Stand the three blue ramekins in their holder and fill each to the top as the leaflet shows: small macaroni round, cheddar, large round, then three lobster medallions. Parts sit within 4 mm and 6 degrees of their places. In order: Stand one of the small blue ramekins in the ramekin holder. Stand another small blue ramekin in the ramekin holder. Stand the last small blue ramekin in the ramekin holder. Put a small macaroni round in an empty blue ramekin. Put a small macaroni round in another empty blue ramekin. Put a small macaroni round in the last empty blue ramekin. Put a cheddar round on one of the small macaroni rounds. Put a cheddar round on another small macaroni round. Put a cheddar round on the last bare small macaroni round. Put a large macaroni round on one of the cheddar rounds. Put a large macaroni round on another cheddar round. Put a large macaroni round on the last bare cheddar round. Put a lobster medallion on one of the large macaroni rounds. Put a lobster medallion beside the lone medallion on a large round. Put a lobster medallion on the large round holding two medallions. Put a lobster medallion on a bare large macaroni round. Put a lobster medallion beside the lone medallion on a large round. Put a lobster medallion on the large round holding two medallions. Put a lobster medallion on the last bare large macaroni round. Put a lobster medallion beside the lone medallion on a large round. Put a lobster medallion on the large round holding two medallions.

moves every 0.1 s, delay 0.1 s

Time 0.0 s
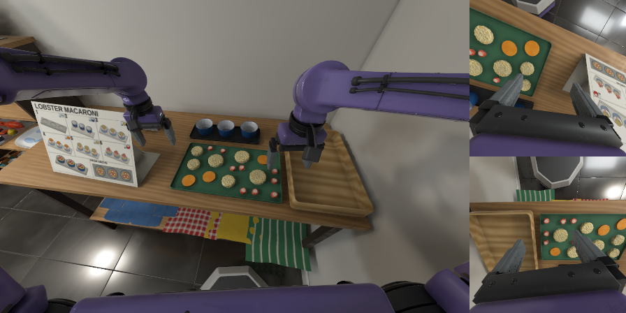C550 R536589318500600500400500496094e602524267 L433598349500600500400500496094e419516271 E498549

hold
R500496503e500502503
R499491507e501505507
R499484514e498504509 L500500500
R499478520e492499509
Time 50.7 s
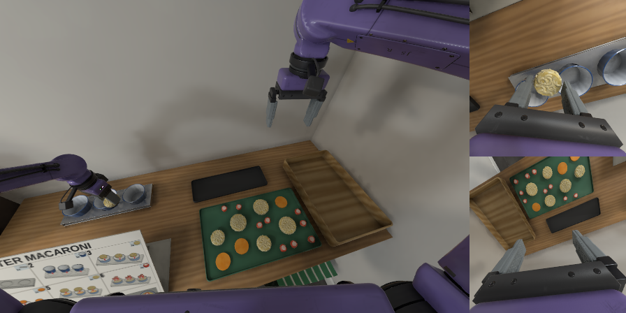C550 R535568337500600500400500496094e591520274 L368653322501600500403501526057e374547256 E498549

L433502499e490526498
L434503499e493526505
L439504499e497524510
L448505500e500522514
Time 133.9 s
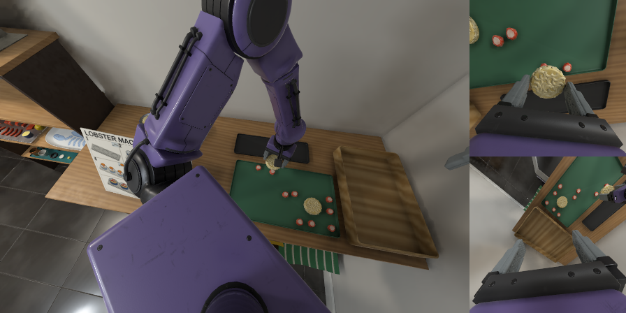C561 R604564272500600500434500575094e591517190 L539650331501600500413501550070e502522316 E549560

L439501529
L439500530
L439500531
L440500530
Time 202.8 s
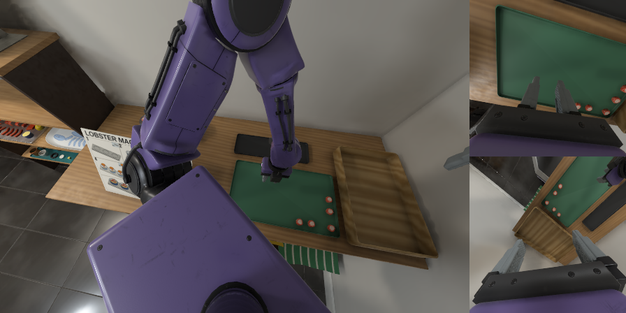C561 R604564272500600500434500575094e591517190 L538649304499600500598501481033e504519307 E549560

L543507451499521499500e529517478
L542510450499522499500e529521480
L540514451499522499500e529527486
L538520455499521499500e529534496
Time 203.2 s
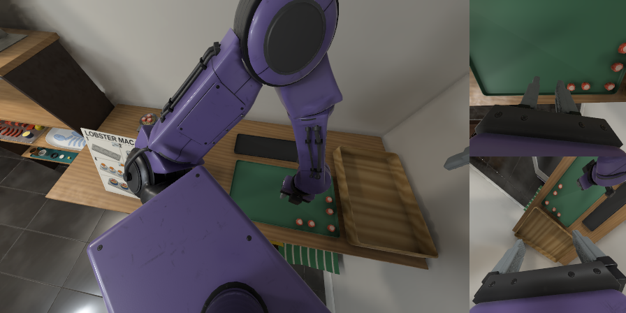C561 R604564272500600500434500575094e591517190 L553652286499600501589501455033e515526300 E549560

L532525463499518499500e528539503
L524529473500514499500e524540506
L514527485500508499500e517533507
L507522494e511525507
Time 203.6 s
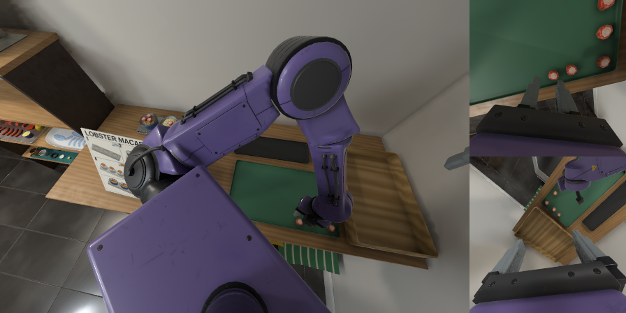C561 R604564273500600500434500575094e590517190 L563660273499600500578501438033e523537301 E549560

L503513499e506515505
hold
L500501500
hold
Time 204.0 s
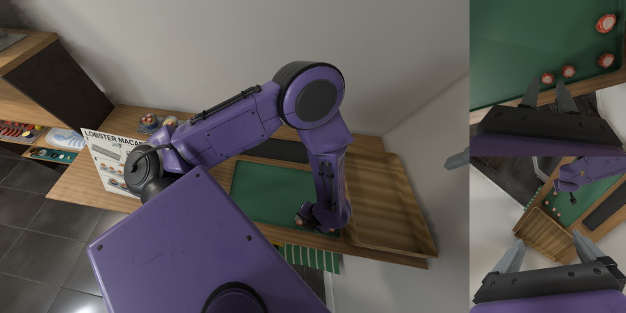C561 R604564272500600500434500575094e591517190 L565666272500600500577500436033e526544303 E549560

hold
L500500501500496500500e499501504
L500500501500491500503e499503507
L500500501500485500500e499506511
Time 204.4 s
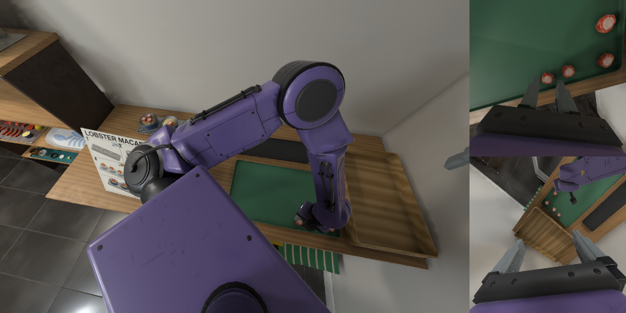C561 R604564272500600500434500575094e591517190 L565666272500600500578500438033e526544304 E549560

L500500501500481500500e499507512
L500500501500478500500e498507513
L500500501500478500500e498507513
L499500501500478500500e498506511
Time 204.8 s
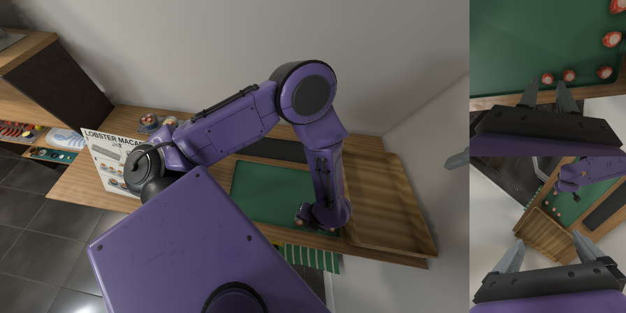C561 R604564272500600500434500575094e591517190 L565666272500600500591500459036e525547309 E549560

L500499501500478500503
L499500501500478500500e500499499
L500500501500478500500e500501501
L500500501500478500500
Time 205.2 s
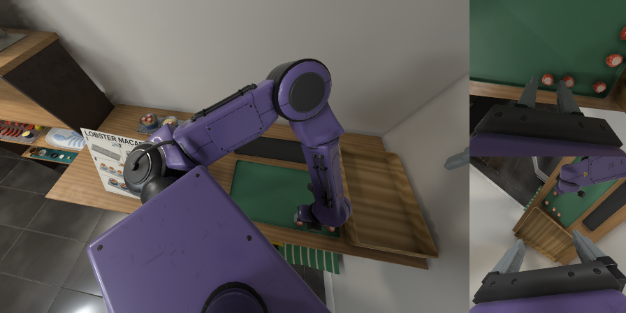C561 R604564272500600500434500575094e591517190 L565666273500600500599500487039e525547310 E549560

L500500501500479500500e500498498
L500500501500482500500
L499500501500486500500e500500500
L500499501500492500500e499503505
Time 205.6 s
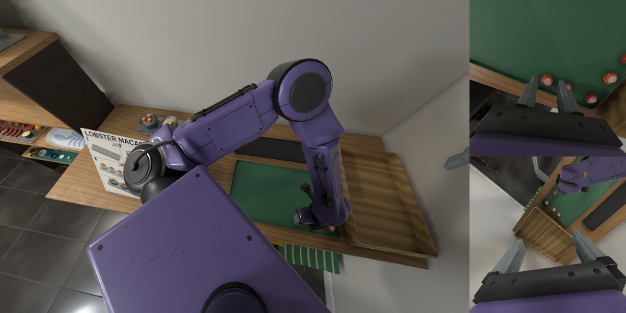C561 R604564272500600500434500575094e591517190 L565666273500600500599500510039e525547309 E549560

L500500501500496500500e499505508
L500500501e499504506
hold
hold
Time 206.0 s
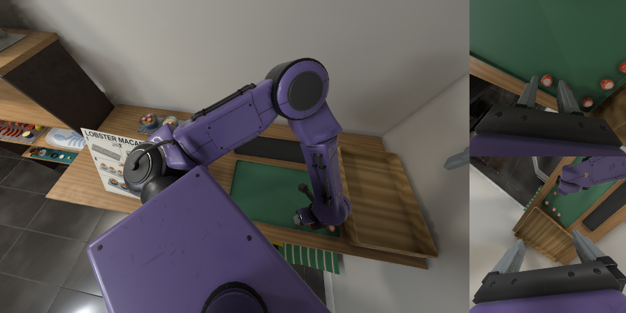C561 R604564272500600500434500575094e591517190 L565666273500600500598500518039e524548311 E549560

hold
hold
L500500501
hold
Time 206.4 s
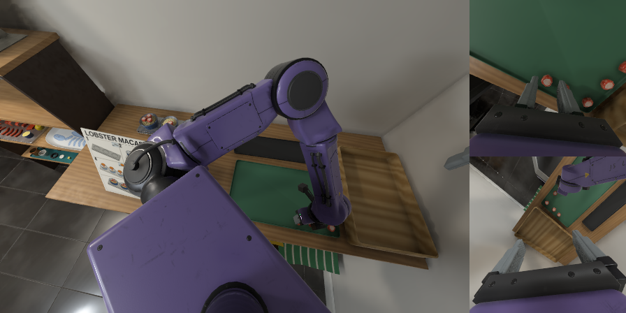C561 R604564273500600500434500575094e591517190 L565666273500600500598500518039e524548311 E549560

hold
hold
L499505500
L499511500
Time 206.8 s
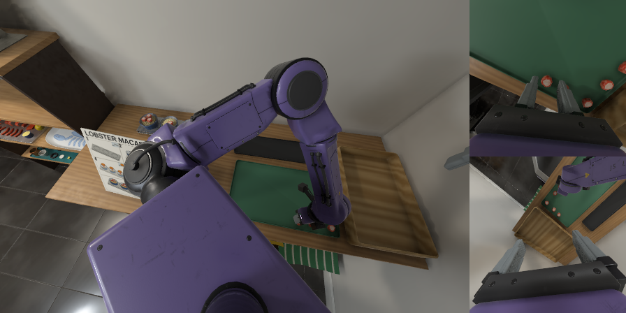C561 R604564272500600500434500575094e591517190 L565667274500600500598500518039e525548311 E549560

L499515500e504511500
L499515500e504514502
L499513501e502513505
L500510501e501512506
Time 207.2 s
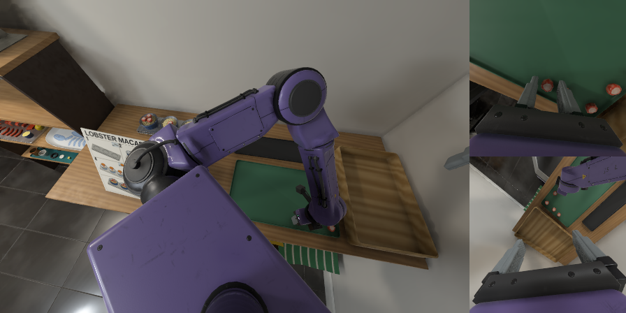C561 R604564272500600500434500575094e591517190 L564671273500600500598500518039e526551311 E549560

Le501508503
L500503499
hold
hold
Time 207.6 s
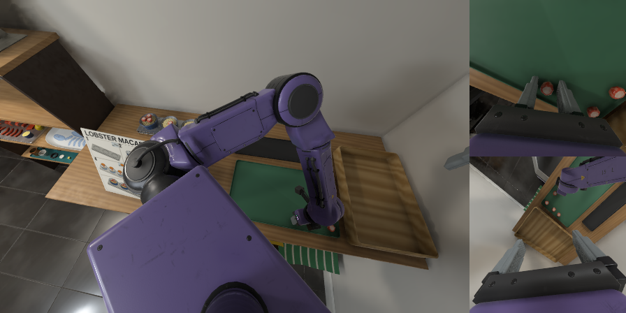C561 R604564272500600500434500575094e591517190 L565674273500600500598500518039e526555312 E549560

hold
L500499501500500500479
hold
hold
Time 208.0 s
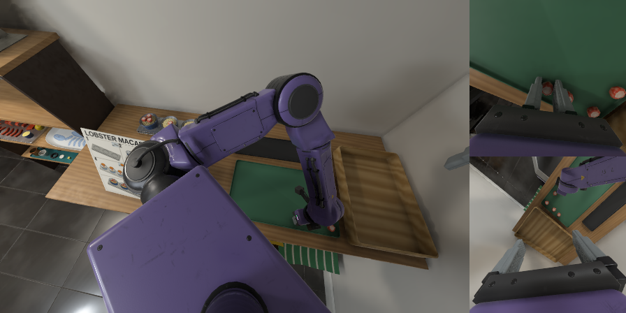C561 R604564272500600500434500575094e591517190 L565673274500600500598500518024e526555312 E549560

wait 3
L500491500
L499481500
L497466503500498500500
L493458508500496500500e481469513
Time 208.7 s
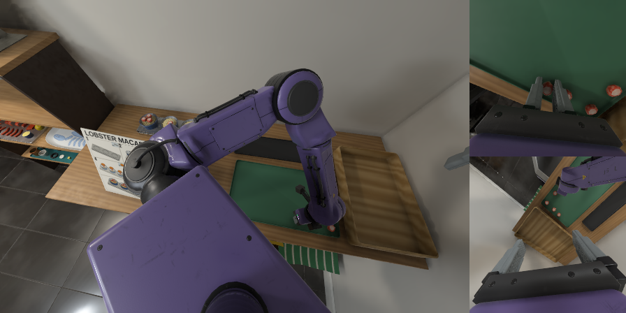C561 R604564272500600500434500575094e590517190 L564669274500600500598500518023e524550313 E549560

L483456519500493500500e473465520
L473461530500491501500e465465525
L464470540500490501500e460468528
L460479545500490501500e457474528
